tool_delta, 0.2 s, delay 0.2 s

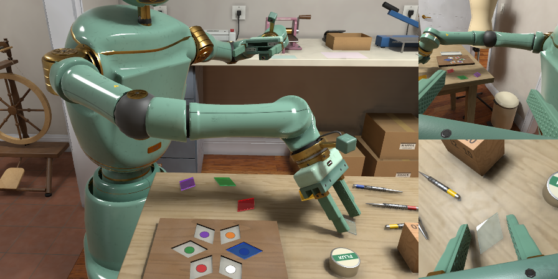R 255 406 526, 48 78 -40, -64 0 -77, 49. L 134 210 1083, -49 7 -87, -86 11 50, 110. Camera 425, 0 42 91, 100 1 0

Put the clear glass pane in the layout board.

R496499505500500500493 L500500500500500500500
